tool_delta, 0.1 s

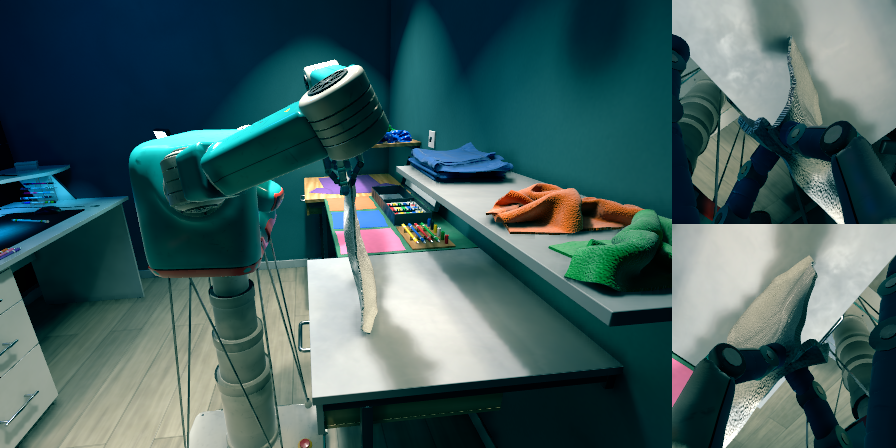R 21 170 767, 21 98 2, -97 21 11, 2, tips 0 -7 122, 81 0 120, 0 9 123, -75 0 122. L 9 169 973, 21 98 2, 95 -20 25, 3, tips 0 5 122, 75 0 122, 0 -12 121, -76 0 122. Base. Camera 1298, -1 33 94, 100 3 0

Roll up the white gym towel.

R501510469497501499498t500526479i505500497m500463466r500500500 L503490469503501500497t500475479i501500500m500534471r500500500 B500500500
